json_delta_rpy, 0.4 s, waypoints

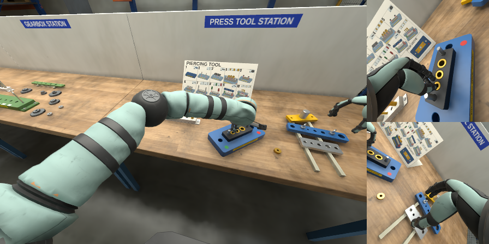R 562 -403 221, 0 1 -100, 97 26 0, 64, tips 13 1 104, 20 78 105, 6 78 105. L 596 -96 82, 0 0 -100, -100 5 0, 4, tips 13 -31 104, 20 -47 105, 5 -47 105. Base. Camera 143 19 518, 70 20 -68, 24 -97 -3

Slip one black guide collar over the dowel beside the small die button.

{"right": {"position": {"x": -0.3, "y": 0.0, "z": 0.0}, "rotation": {"roll": 0.1, "pitch": -0.3, "yaw": 0.0}, "grip": 0.81, "thumb": {"thumb_x": 0.0, "thumb_y": -1.0, "thumb_z": -0.1}, "index": {"index_x": 0.0, "index_y": -0.2, "index_z": 0.0}, "middle": {"middle_x": 0.0, "middle_y": -0.2, "middle_z": 0.0}}, "left": {"position": {"x": -0.3, "y": 22.8, "z": 30.0}, "grip": 0.20, "thumb": {"thumb_x": 0.0, "thumb_y": 8.9, "thumb_z": 0.0}, "index": {"index_x": 0.0, "index_y": -9.0, "index_z": 0.0}, "middle": {"middle_x": 0.0, "middle_y": -9.0, "middle_z": 0.0}}, "base": {"forward": 0.1, "left": -0.1, "turn_left": 0.0}}
